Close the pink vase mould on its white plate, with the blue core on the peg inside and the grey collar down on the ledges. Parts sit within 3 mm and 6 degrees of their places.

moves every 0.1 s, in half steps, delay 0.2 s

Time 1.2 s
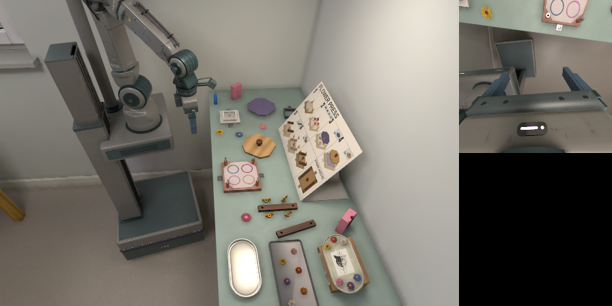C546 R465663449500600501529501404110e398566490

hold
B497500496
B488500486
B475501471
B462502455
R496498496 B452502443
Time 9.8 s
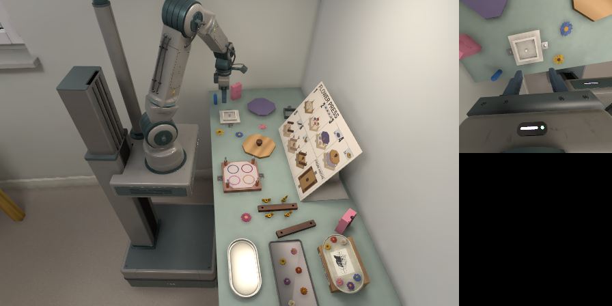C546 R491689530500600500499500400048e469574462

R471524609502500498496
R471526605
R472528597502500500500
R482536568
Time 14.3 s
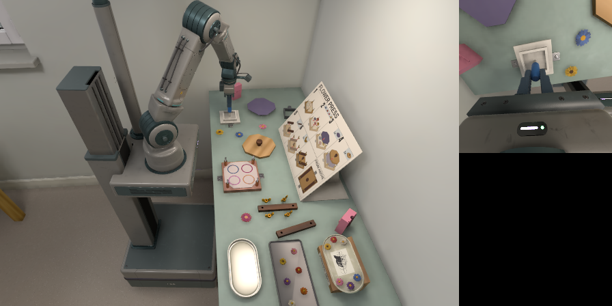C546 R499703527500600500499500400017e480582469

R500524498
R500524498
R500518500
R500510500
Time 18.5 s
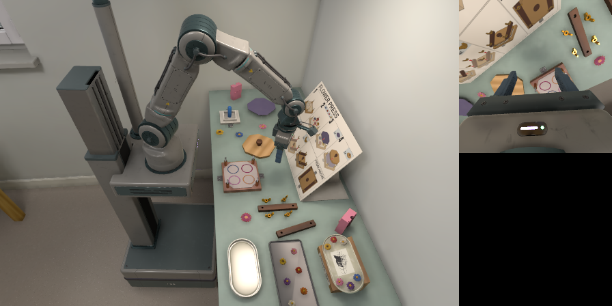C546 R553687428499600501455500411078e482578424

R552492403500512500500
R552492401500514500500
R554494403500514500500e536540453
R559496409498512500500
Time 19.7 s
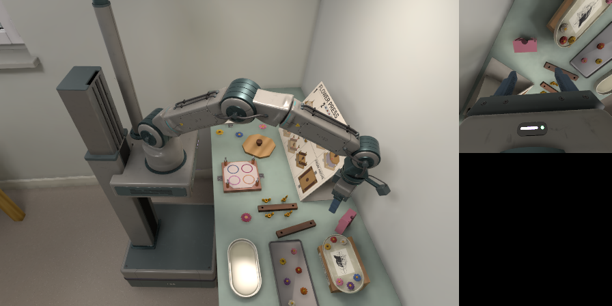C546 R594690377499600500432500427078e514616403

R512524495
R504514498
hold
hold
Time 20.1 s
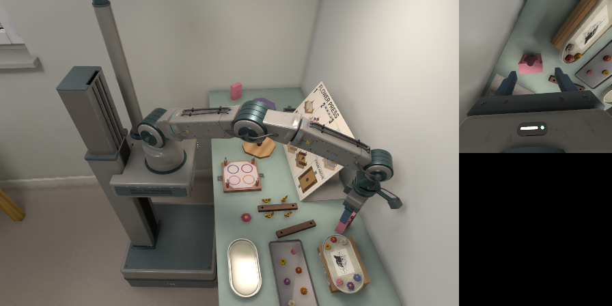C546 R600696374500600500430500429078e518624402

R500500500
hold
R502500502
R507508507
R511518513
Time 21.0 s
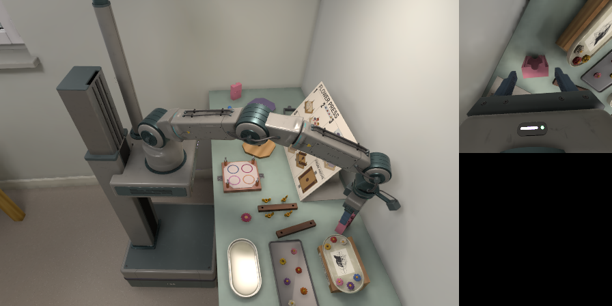C546 R602704376500600500430500429078e519627402

R500524500
R500512500500500500464
R500506500
hold
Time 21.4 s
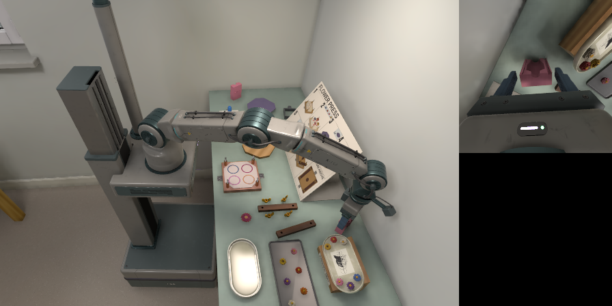C546 R602708376500600500430500429066e520630402

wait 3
R498486500
R494466502
R475448512498496500500
R452442522498492502500
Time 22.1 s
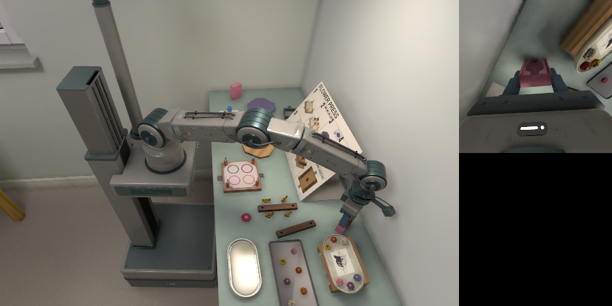C546 R602706376500600500430500429055e520628402

R428444532498490502500
R415452541498488502500e433388516
R408460548496486504500
R408464550496486504500
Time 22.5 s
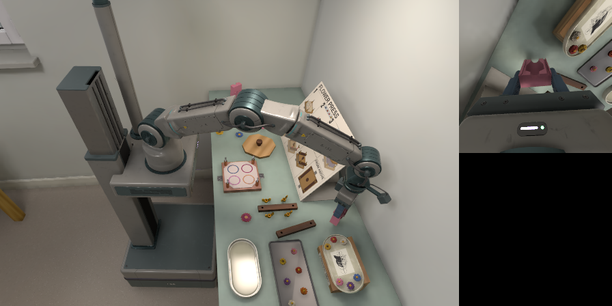C546 R591696381499600499434499425055e509606405

R416470555498488504500
R425474561498488504500
R432482572500486502500
R439486583500486502500
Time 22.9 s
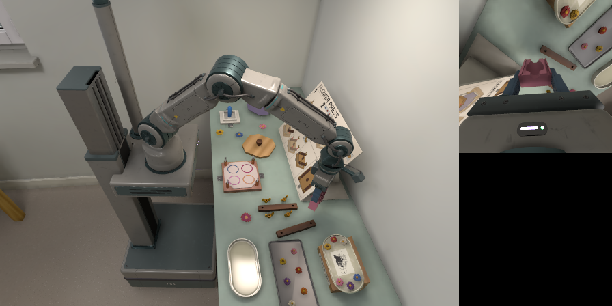C546 R570688393498600496442495418055e495589412

R443488591500486500500
R446490597500486500500
R446490599502486500500
R448490599502486500500
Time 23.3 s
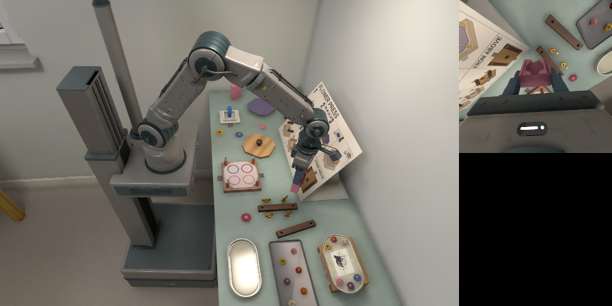C546 R559686409498600495450495413055e485580421

R450492599502486500500
R450492599502486500500
R450492599502484500500
R448492599502484500500
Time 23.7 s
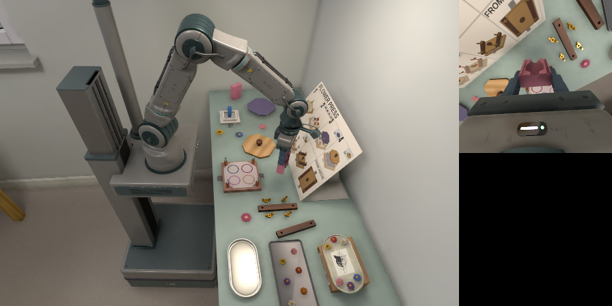C546 R548685430499600496459496409055e476574429

R450492599502486500500
R450492599502486500500
R450494599502486500500
R448494601502486500500
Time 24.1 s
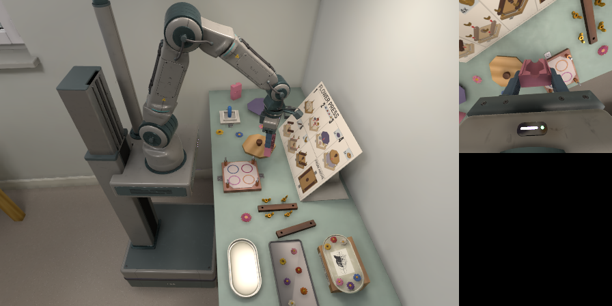C546 R535683453500600497471497404055e468571436

R450492601502486500500
R450492599502486502500
R450492599502484502500
R450494599502484500500
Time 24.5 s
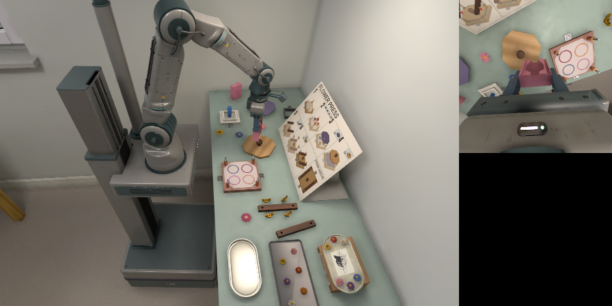C546 R524681474500600497481498402055e463569441

R448494599502486500500
R448494599502486500500e506504518
R450494601502486500500
R452494598502486500500
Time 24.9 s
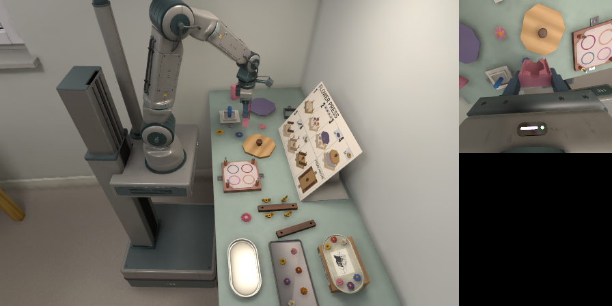C546 R514680492501600498490498400055e462569446

R450496601502486500500
R450498599502486500500
R454504592502486500500
R459510580502488500500
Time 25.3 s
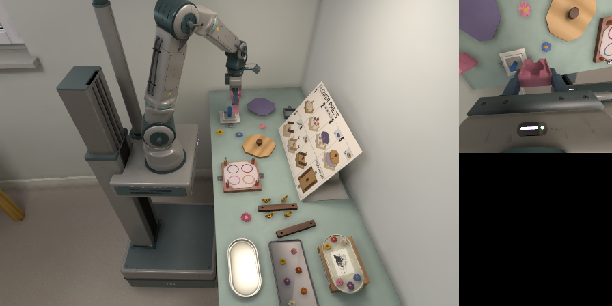C546 R502680515501600499502499400055e466571452

R472520553502492500500
R486528527
R497522508
R498514502
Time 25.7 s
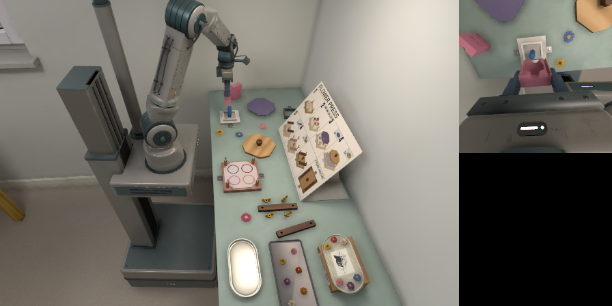C546 R496683527501600500508499400055e471574459

R500504498500498500500
hold
hold
R500500500
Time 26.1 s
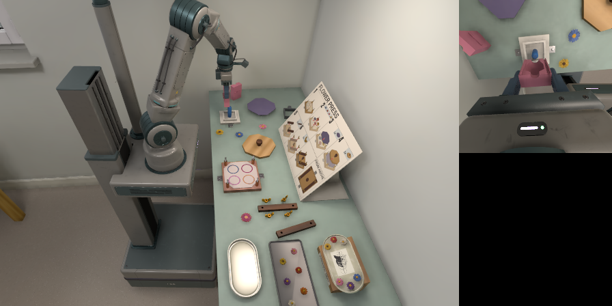C546 R496685527501600500509500400055e471575460

R500502500
R500512500
R498526500
R498532500
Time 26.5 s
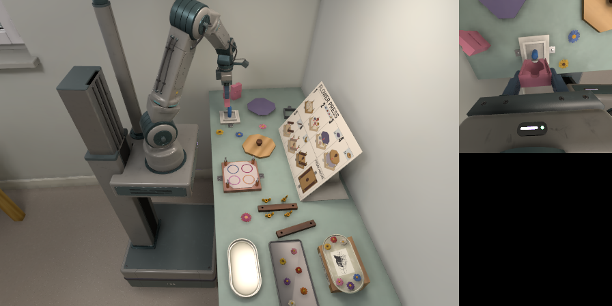C546 R496686527501600500509500400055e472575460

R500534500
R500542500
R500552500
R500548500
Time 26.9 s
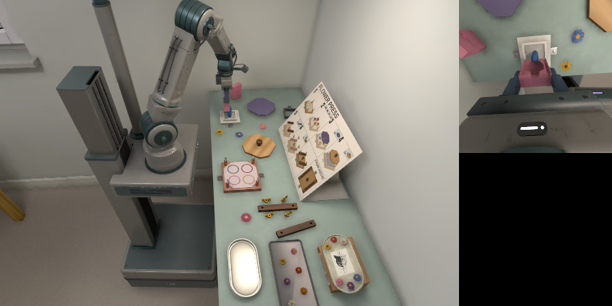C546 R495694527501600500509500400055e476578464

R500538500
R500528498
R500524498
R500516500
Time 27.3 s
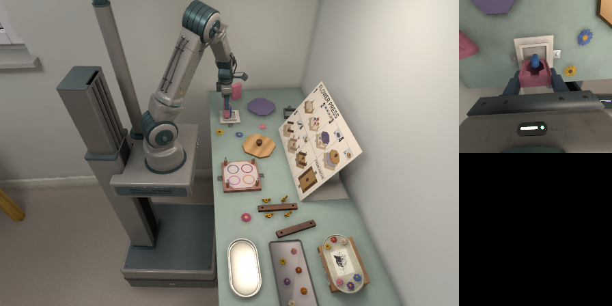C546 R496703527501600500509500400055e479581468

R500510500
hold
hold
R500502500500500500521
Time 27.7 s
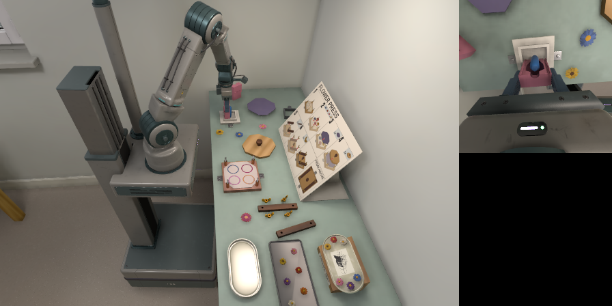C546 R496705527502600500509499400055e480582469

hold
hold
hold
hold
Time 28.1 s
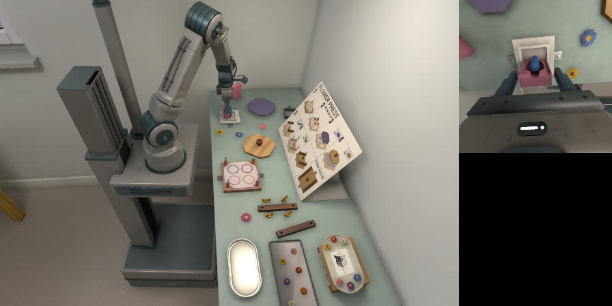C546 R496706527502600499509499400076e480582469

hold
R498480500
R500456502500496500500
R503432510500482500500e487480465
R508422521500462502500
R513434539500436500500
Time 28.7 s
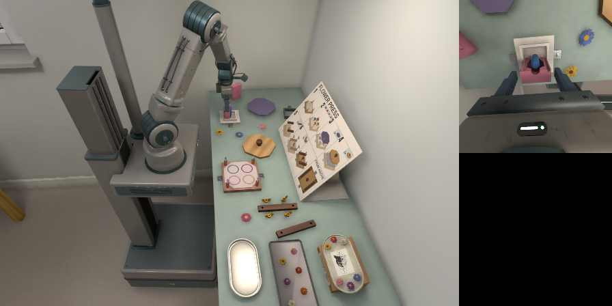C546 R496700528502600500511499401076e478579465

R515454555500418500500
R515478563498408500500
R517492563498406500500
R517498561498406500500
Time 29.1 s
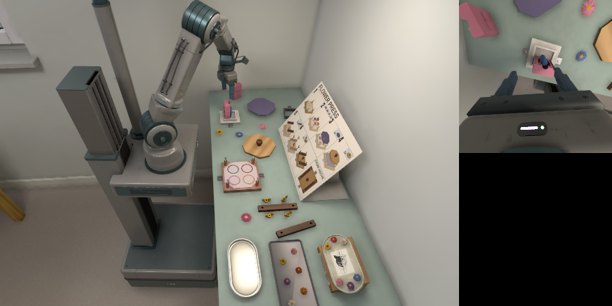C546 R498687537501600501556500417076e483582465

R515500559500408500500
R515500559500408500500e553552528
R517500561500406500500
R520500565500406500500
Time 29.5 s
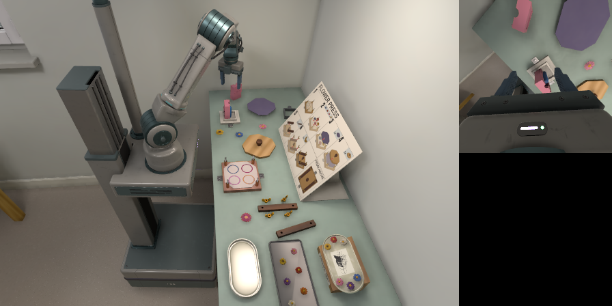C546 R502687551500600500598500480076e494592471

R518504569500408498500
R518516571498416498500
R518530569498428498500
R512540549500456500500
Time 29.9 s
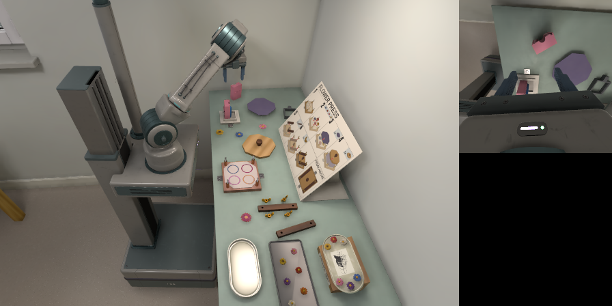C546 R506688565500600500590500544076e501605481

R506542524
R502530506
R500516502
hold
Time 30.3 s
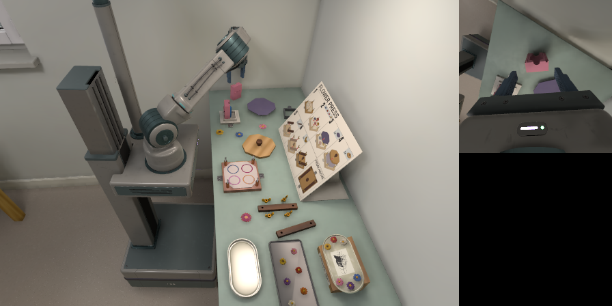C546 R507696572500600500580500561076e503613488

hold
hold
hold
R502520500e508514501
R502542502e512524505
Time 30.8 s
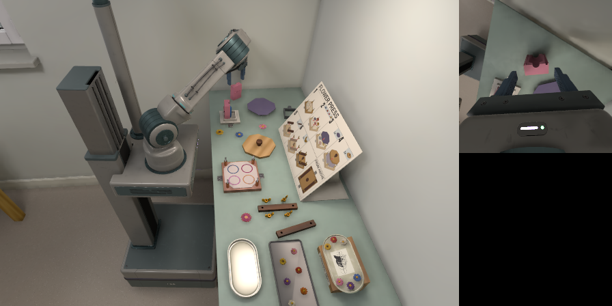C546 R507696572500600500580500560076e503613488

R502554502500498500500
R500548500
R500532498
R500516500500500500466
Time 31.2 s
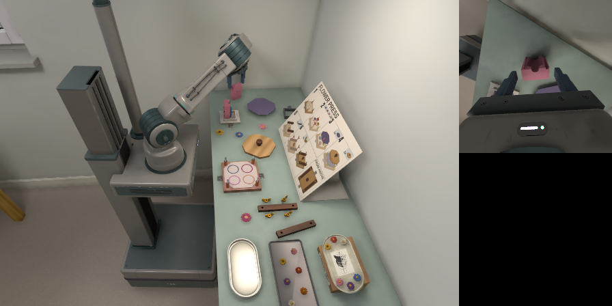C546 R508705573500600500579500561076e505618489

R500508500
hold
hold
R500482498500500500490
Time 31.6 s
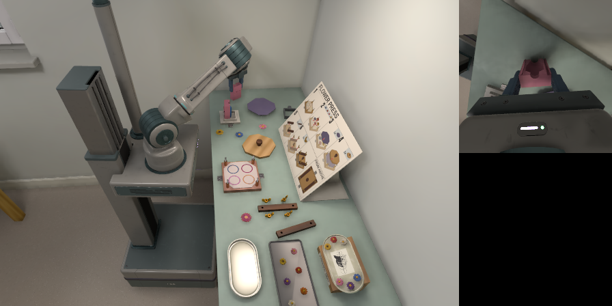C546 R508708573500600500579500561056e505619490

R500458498500498500490
R499426494500484500490
R499406486500468500500
R497398470500452500500e500458456
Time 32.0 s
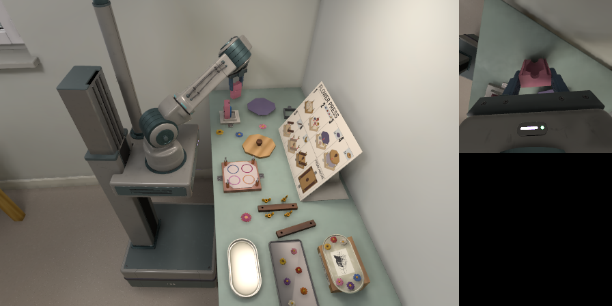C546 R508700572500600500576500565056e504615488

R494404454500442500500
R490422431500436500500
R486440411500432500500
R485464397500432500500e512460399
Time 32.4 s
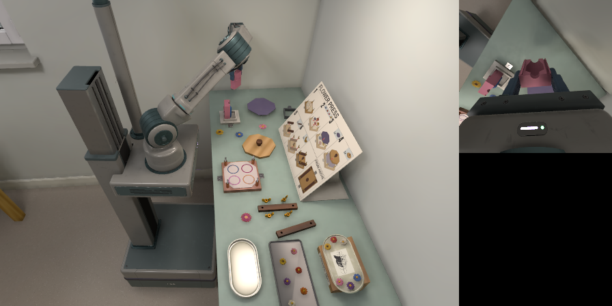C546 R507682565500600501551499586056e505605476

R487484389498436500500e513470395
R486498387498446500500e507474395
R485502393500458500500e502478402
R487510419500478500500
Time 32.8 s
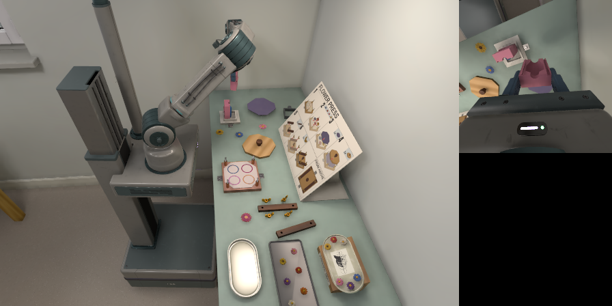C546 R504676543501600501505499600056e507597454

R491518447
R496520476
R499512492
hold
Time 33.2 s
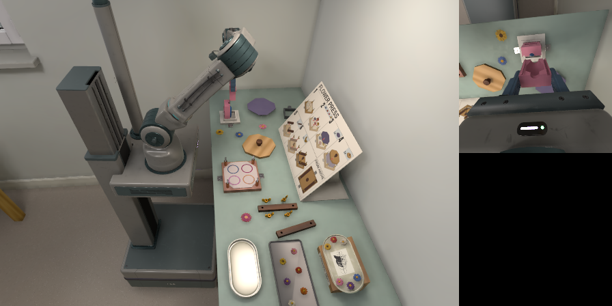C546 R502679528501600501491499600056e506595443

R500502500
R500500500500498500500
hold
R500500500500500500500
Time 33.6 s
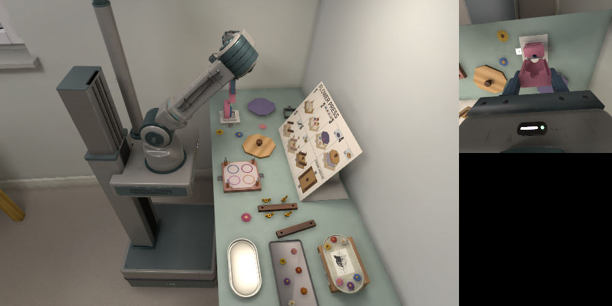C546 R502680528500600501491499600056e506595443

R500502500
R502514500
R504528500
R502538500
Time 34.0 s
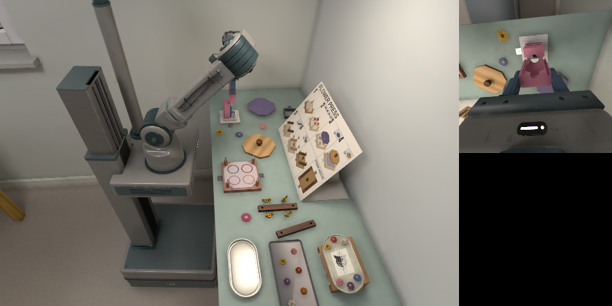C546 R503680528501600501491499600056e507596443

R500544500
R500558500
R500568498
R500564498e521530516
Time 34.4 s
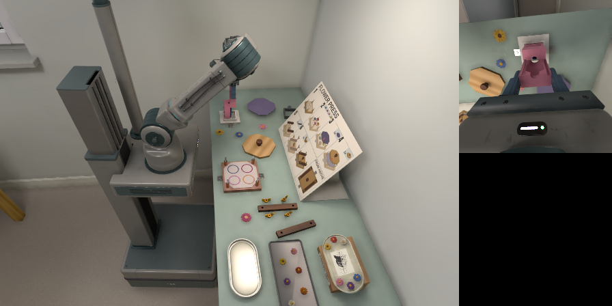C546 R503689528500600501491499600056e510599446

R498550500
R498538500
R498528500
R500518498
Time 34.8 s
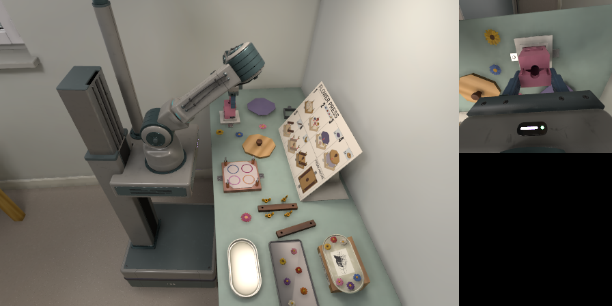C546 R503702528500600501491499600056e513604449

R502510500
R500504500
hold
hold
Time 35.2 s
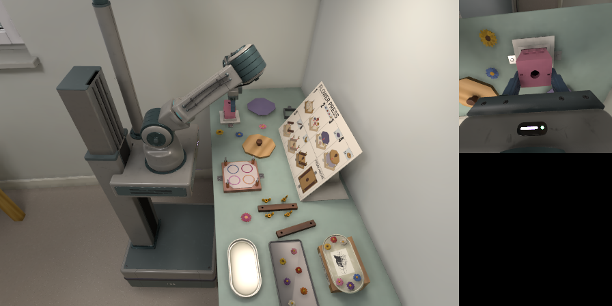C546 R503705528500600501491499600056e514605450

R500502500500500500521
hold
hold
hold
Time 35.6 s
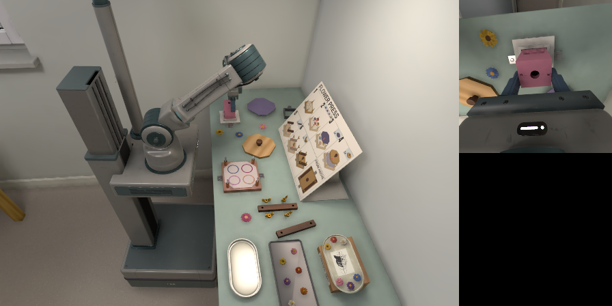C546 R503705528501600501491499600077e514605450

hold
R500498500
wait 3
R500480500
R504458500
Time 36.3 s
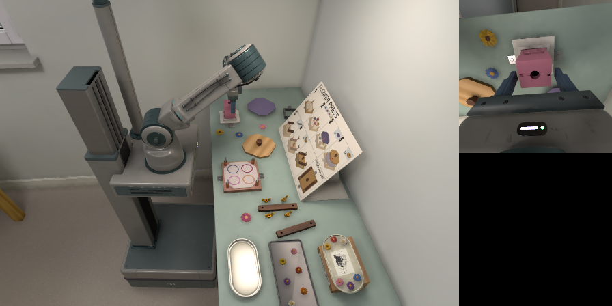C546 R503705528500600501491499600077e514605450

R520438500500508500500
R540434503500520500503
R571452506500536500500e497494486
R595478506500550500500e510512497
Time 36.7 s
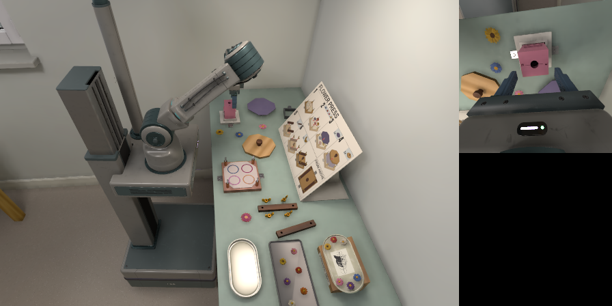C546 R507694528501600501497499600080e511601447

R611496507500562502500
R611500509500570500500
R609500509500576500500
R609500509500580500504
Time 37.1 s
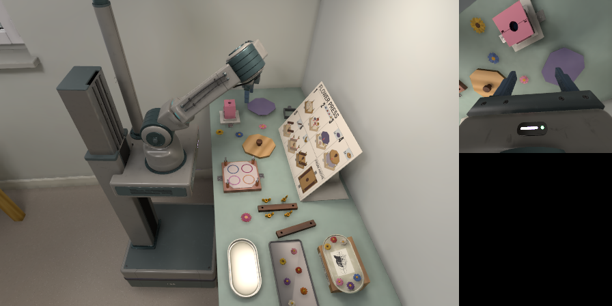C546 R528691530500600501539499592080e513604448

R611500509500582500500
R609500509500582498500e517536537
R607502509500578498500
R605510507500572498504
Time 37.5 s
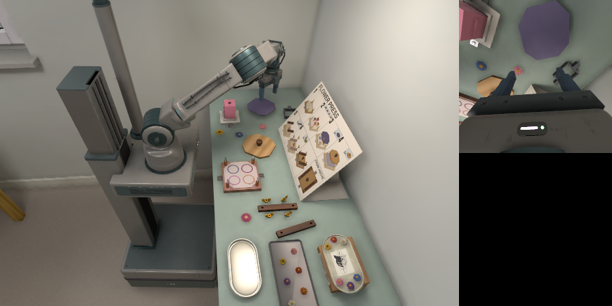C546 R551691533500600500584500554084e516610455

R597526506500562498500
R583542507502554498500
R563560505502542498500
R540570503500532500500
